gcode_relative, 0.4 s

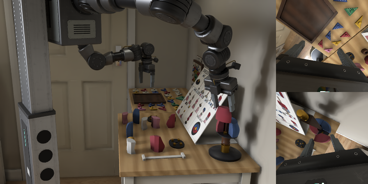R 437 -587 218, 34 4 -94, 17 -99 2, 56. L 571 134 141, 0 0 -100, 0 -100 0, 110. Base. Camera -397 -1294 556, 52 81 -26, 84 -53 1

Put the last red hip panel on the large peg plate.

T1 G91 G1 X4.7 Y-2.7 Z-1.6 A1.1 B-0.5 C-2.7 S51.7
